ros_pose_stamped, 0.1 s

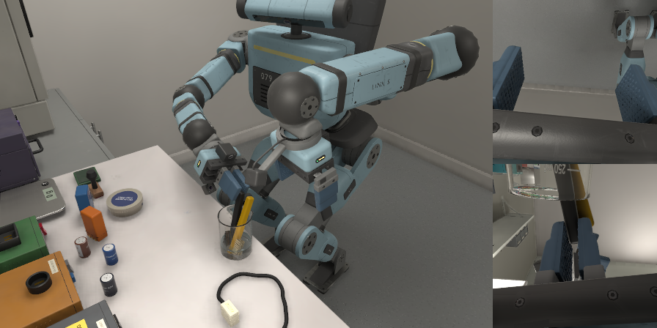R 664 373 134, 16 93 -32, -96 8 -25, 10. L 640 528 213, -23 2 -97, -18 -98 2, 94. Camera 1084 869 600, -57 -63 -53, -74 68 -2
right_pose: {position: {x: 0.6638, y: 0.3733, z: 0.1337}, orientation: {x: -0.602, y: 0.545, z: 0.311, w: 0.493}}
right_gripper: {position: 0.0104}
left_pose: {position: {x: 0.6404, y: 0.5280, z: 0.2133}, orientation: {x: -0.989, y: 0.093, z: 0.115, w: 0.000}}
left_gripper: {position: 0.0936}

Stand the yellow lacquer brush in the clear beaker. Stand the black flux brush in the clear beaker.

right_pose: {position: {x: 0.6639, y: 0.3733, z: 0.1297}, orientation: {x: -0.602, y: 0.546, z: 0.311, w: 0.493}}
right_gripper: {position: 0.0000}
left_pose: {position: {x: 0.6403, y: 0.5280, z: 0.2133}, orientation: {x: -0.989, y: 0.093, z: 0.115, w: 0.000}}
